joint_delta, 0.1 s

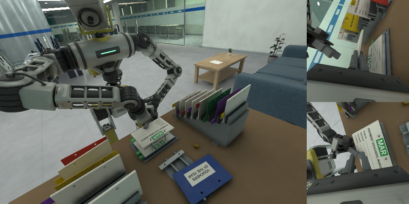R joints 91 25 -108 99 -62 55 -19, 359 14 148, -30 43 -85, 92 -9 -38, 19. L joints 19 43 -85 108 -97 -37 -143, 340 9 77, 70 -71 0, 0 0 -100, 4. Torso joints 464. Base. Camera 795 -216 544, -71 45 -54, 59 80 -11

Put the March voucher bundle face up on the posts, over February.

L499500500501501500499496 B500500500
